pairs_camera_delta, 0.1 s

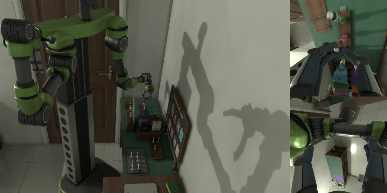R -434 -165 989, -7 50 86, 4 86 -50, 126, tips 0 -75 146, 12 74 147, -12 74 147. L 0 16 2246, -34 75 56, 93 36 8, 1, tips 0 10 147, 12 -11 148, -12 -5 147. Base. Camera 2165, 9 -82 -56

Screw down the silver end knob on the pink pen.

R: position x=+0 y=+0 z=+0 | L: position x=+0 y=+2 z=-2 rotation rx=-4.1 ry=+31.7 rz=+21.6 grip=-1 thumb thumb_x=+0 thumb_y=-2 thumb_z=-1 index index_x=+0 index_y=+2 index_z=-1 middle middle_x=+0 middle_y=+1 middle_z=-1 | base forward=+0 left=+0 turn_left=+0.0
